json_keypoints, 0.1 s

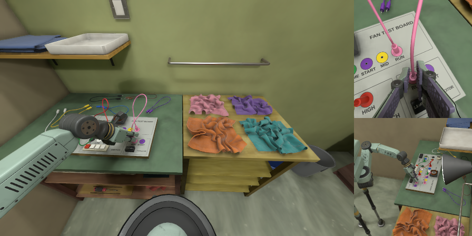R 622 130 67, 44 -34 -83, -62 -79 0, 12. Base. Camera 237 -15 518, 72 -13 -69, -18 -98 0
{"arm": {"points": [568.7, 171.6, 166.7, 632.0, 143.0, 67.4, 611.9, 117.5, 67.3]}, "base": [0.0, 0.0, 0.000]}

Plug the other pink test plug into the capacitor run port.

{"arm": {"points": [571.8, 168.3, 165.7, 631.0, 139.6, 64.5, 614.4, 118.5, 64.3]}, "base": [0.1, 0.2, 0.000]}
